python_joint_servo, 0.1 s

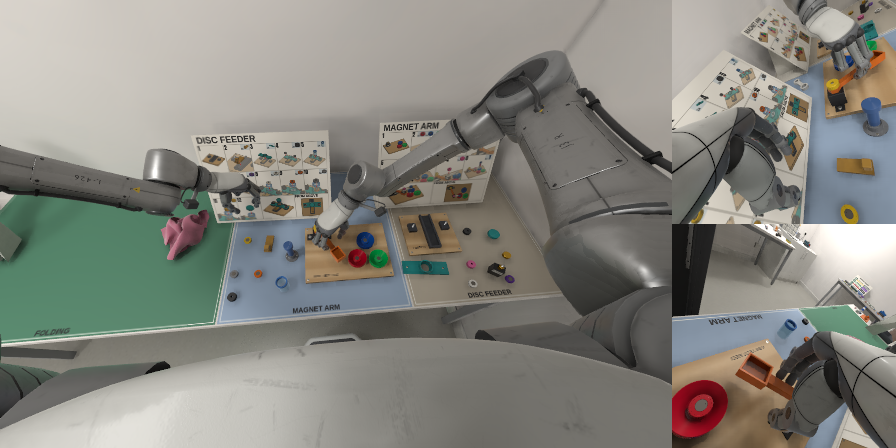R joints 84 38 -124 96 -23 24 75, 466 -25 68, 0 1 -100, -46 89 1, 40, tips 14 23 134, 25 78 136, 7 79 135, -11 44 71. L joints 87 69 -128 113 37 -3 44, 576 238 132, 0 -1 -100, -51 86 -1, 41, tips 14 -22 134, 25 -79 136, 7 -80 135, -11 -43 71. Torso joints 809. Base. Head -5 57. Camera 126 -5 694, 54 -5 -84, -9 -100 0
right.servo_j([1.475, 0.663, -2.169, 1.670, -0.408, 0.423, 1.301])
right.gripper.move(0.040)
right.move_thumb(0.014, 0.023, 0.134)
right.move_index(0.025, 0.078, 0.136)
right.move_middle(0.007, 0.079, 0.135)
right.move_ring(-0.011, 0.044, 0.071)
left.servo_j([1.522, 1.199, -2.226, 1.978, 0.651, -0.044, 0.775])
left.gripper.move(0.041)
left.move_thumb(0.014, -0.022, 0.134)
left.move_index(0.025, -0.079, 0.136)
left.move_middle(0.007, -0.080, 0.135)
left.move_ring(-0.011, -0.043, 0.071)
torso.move(0.809)
base.move(0.000, 0.000, 0.000)
head.move(-0.087, 0.994)

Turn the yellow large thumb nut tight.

right.servo_j([1.487, 0.657, -2.171, 1.683, -0.407, 0.413, 1.314])
right.move_middle(0.007, 0.078, 0.135)
right.move_ring(-0.011, 0.044, 0.070)
